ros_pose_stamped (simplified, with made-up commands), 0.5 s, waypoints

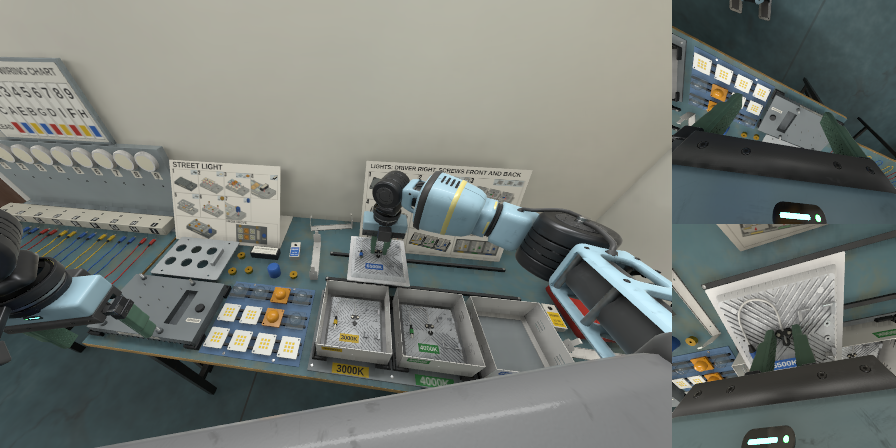R 532 -198 141, 0 2 -100, -26 -96 -2, 23. L 311 332 266, 1 0 -100, 1 100 0, 110. Base. Head -8 42. Camera 112 -12 638, 74 -10 -67, -14 -99 0
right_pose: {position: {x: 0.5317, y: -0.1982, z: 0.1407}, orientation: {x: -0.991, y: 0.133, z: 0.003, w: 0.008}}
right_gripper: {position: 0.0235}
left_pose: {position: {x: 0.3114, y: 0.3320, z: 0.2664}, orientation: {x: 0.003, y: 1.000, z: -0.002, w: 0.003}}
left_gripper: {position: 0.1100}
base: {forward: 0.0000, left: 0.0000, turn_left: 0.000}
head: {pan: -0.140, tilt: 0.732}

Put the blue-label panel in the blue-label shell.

right_pose: {position: {x: 0.4122, y: -0.3443, z: 0.1391}, orientation: {x: -0.991, y: 0.133, z: 0.016, w: 0.014}}
right_gripper: {position: 0.0005}
left_pose: {position: {x: 0.3114, y: 0.3322, z: 0.2667}, orientation: {x: 0.003, y: 1.000, z: -0.002, w: 0.003}}
base: {forward: 0.0000, left: -0.0001, turn_left: 0.000}
head: {pan: -0.141, tilt: 0.730}
